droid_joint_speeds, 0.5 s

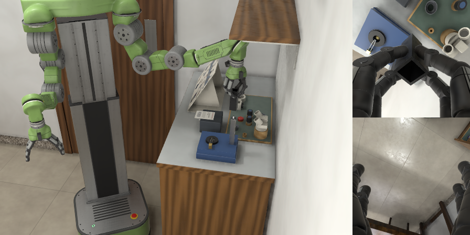R joints 14 -37 66 88 110 160 6, 372 -268 123, 0 0 -100, 0 100 0, 126, tips 18 -74 147, 18 74 147, -18 74 147, -18 -74 147. L joints 53 27 66 23 110 159 -27, 397 626 281, 0 1 -100, -10 99 1, 7, tips 19 11 144, 18 -12 144, -18 -11 144, -18 12 144. Torso joints 846. Base. Camera 1807 -93 1155, -80 24 -54, 30 95 -1

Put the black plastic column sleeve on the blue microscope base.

[0.00, -0.01, 0.00, 0.01, 0.00, 0.00, 0.00, 0.00, 0.000, 0.000, 0.000, 0.000, 0.000, 0.000, 0.000, 0.000, 0.000, 0.000, 0.000, 0.000, -0.30, 0.43, -0.35, -0.05, -0.15, 0.15, 0.44, 1.00, 0.000, 0.000, 0.000, 0.000, 0.000, 0.000, 0.000, 0.000, 0.000, 0.000, 0.000, 0.000, 0.000, 0.000, 0.000, 0.000]
